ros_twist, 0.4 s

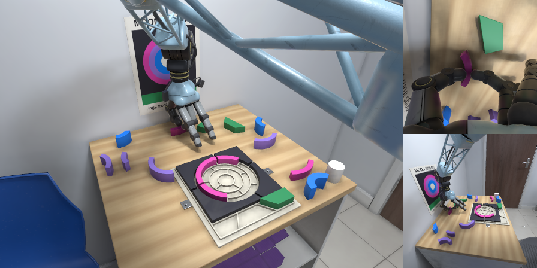R 877 56 23, 1 0 -100, -91 -40 -1, 8, tips 0 -19 158, 30 120 161, 0 12 160, -30 120 161. Base. Camera 161 209 470, 80 -25 -55, -30 -95 -1

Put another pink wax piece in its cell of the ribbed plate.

twist: {linear: {x: 0.000, y: 0.000, z: 0.011}, angular: {x: 0.00, y: 0.00, z: 0.00}}
gripper: {position: 0.000}
thumb: {thumb_x: 0.000, thumb_y: 0.000, thumb_z: 0.000}
index: {index_x: 0.000, index_y: -0.025, index_z: 0.017}
middle: {middle_x: 0.000, middle_y: -0.004, middle_z: -0.001}
ring: {ring_x: 0.000, ring_y: -0.023, ring_z: 0.017}
cmd_vel: {linear: {x: 0.000, y: 0.000}, angular: {z: 0.000}}
